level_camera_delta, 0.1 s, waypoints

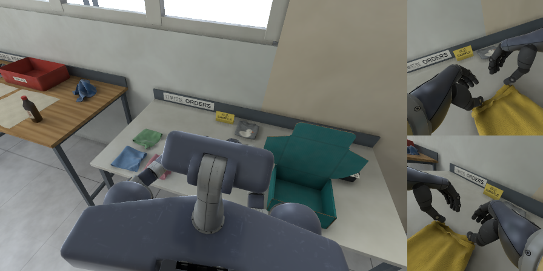R 153 853 839, -44 87 21, -6 -26 96, 34, tips 15 23 124, 21 71 125, 4 72 125, -13 72 122, -28 74 110. L 71 856 848, 48 87 9, -30 26 -92, 34, tips 15 -22 125, 21 -71 126, 4 -71 125, -12 -72 121, -27 -74 109. Base. Camera 923, 2 66 75, 100 -4 0

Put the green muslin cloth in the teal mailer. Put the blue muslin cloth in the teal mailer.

R501495505504501500501t500500500i500501500m500500499l500500500 L500494505504500499499t500500500i500500500m500500500r500499500l499500500 B500500500
